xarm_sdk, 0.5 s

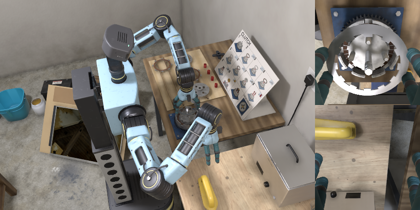R 340 -361 251, 0 0 -100, 0 100 0, 112, tips 19 -66 131, 19 66 131, -19 66 131, -19 -66 131. L 351 -32 136, 0 1 -100, 100 -1 0, 98, tips 19 57 132, 19 -57 133, -19 -57 132, -19 57 132. Base. Camera 70 -996 1335, 9 64 -76, 97 -23 -8
right.set_servo_cartesian([340.0, -361.4, 251.2, 179.9, 0.0, 179.9])
right.set_gripper_position(850)
right.move_thumb(18.6, -65.9, 131.1)
right.move_index(18.6, 65.8, 131.2)
right.move_middle(-18.6, 65.8, 131.2)
right.move_ring(-18.6, -65.8, 131.2)
left.set_servo_cartesian([350.6, -32.2, 136.4, -179.8, -0.6, 89.3])
left.set_gripper_position(749)
left.move_thumb(18.7, 57.4, 132.0)
left.move_index(18.6, -57.1, 132.5)
left.move_middle(-18.6, -56.9, 132.4)
left.move_ring(-18.6, 57.0, 132.4)
base.move(0.0, 0.0, 0.0)

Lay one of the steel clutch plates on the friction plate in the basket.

right.set_servo_cartesian([340.0, -360.3, 251.5, 179.9, 0.1, 179.9])
right.move_thumb(18.6, -65.8, 131.2)
right.move_index(18.6, 65.7, 131.2)
right.move_middle(-18.6, 65.7, 131.2)
right.move_ring(-18.6, -65.7, 131.2)
left.set_servo_cartesian([351.3, -41.4, 107.6, -180.4, -0.1, 89.7])
left.set_gripper_position(638)
left.move_thumb(18.7, 56.0, 132.2)
left.move_index(18.6, -54.2, 132.8)
left.move_middle(-18.6, -54.4, 133.1)
left.move_ring(-18.6, 53.8, 132.7)
base.move(0.1, 0.0, 0.0)
